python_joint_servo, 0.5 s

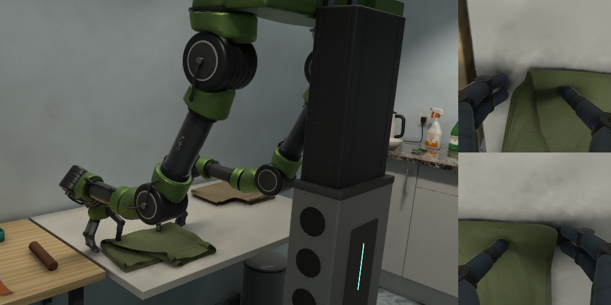R joints -6 18 76 47 -87 96, 573 -66 22, 0 13 -99, 0 -99 -13, 66, tips 0 -42 145, 12 41 147, -12 40 147. L joints 6 19 73 48 -96 87, 583 174 22, 0 -14 -99, 0 -99 14, 66, tips 0 42 146, 12 -41 147, -12 -41 147. Torso joints 658. Base. Camera -602 917 605, 67 -72 -20, -72 -69 6
right.servo_j([-0.110, 0.307, 1.319, 0.827, -1.526, 1.681])
right.gripper.move(0.066)
right.move_thumb(0.000, -0.042, 0.145)
right.move_index(0.012, 0.041, 0.147)
right.move_middle(-0.012, 0.040, 0.147)
left.servo_j([0.108, 0.336, 1.277, 0.839, -1.675, 1.525])
left.gripper.move(0.066)
left.move_thumb(0.000, 0.042, 0.146)
left.move_index(0.012, -0.041, 0.147)
left.move_middle(-0.012, -0.041, 0.147)
torso.move(0.658)
base.move(0.000, 0.000, 0.000)

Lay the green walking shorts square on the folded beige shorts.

right.servo_j([-0.111, 0.308, 1.308, 0.841, -1.517, 1.672])
right.gripper.move(0.055)
right.move_thumb(0.000, -0.037, 0.145)
right.move_index(0.012, 0.036, 0.147)
right.move_middle(-0.012, 0.035, 0.147)
left.servo_j([0.106, 0.339, 1.264, 0.849, -1.669, 1.524])
left.gripper.move(0.055)
left.move_thumb(0.000, 0.037, 0.146)
left.move_index(0.012, -0.036, 0.147)
left.move_middle(-0.012, -0.036, 0.147)
